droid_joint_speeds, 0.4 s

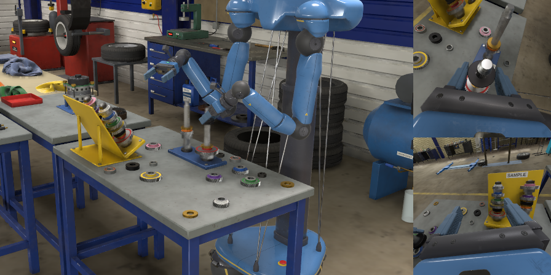R joints 49 3 141 61 -92 147, 460 -357 344, 91 28 -31, 30 -95 0, 94. L joints -25 -2 133 35 -94 144, 384 -64 204, 19 -72 -67, -97 -26 0, 59. Torso joints 655. Base. Camera 1770 1695 815, -59 -75 -30, -79 62 1

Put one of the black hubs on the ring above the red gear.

[0.00, 0.00, 0.00, 0.00, 0.00, 0.00, 0.00, -0.01, -0.23, -0.36, 0.01, 0.49, -0.33, 0.48, 0.000, 0.000, 0.000, 0.000]
